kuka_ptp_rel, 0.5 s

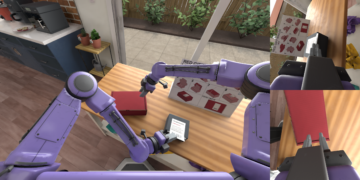R joints 116 28 54 94 -37 -57 -30, 529 -45 134, 3 38 -93, 100 1 4, 29. L joints 102 -8 51 124 -32 67 -144, 274 -198 93, 34 -87 -36, -43 19 -88, 0. Torso joints 733. Base. Head 0 50. Camera 127 0 644, 64 0 -77, 0 -100 0

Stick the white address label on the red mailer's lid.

R: PTP_REL {A1 -0.13, A2 0.78, A3 -0.01, A4 -0.35, A5 0.31, A6 -0.69, A7 -0.77}
L: PTP_REL {A1 10.94, A2 9.77, A3 5.98, A4 9.08, A5 9.99, A6 -3.97, A7 -0.67}
L: GRIP(0.3)
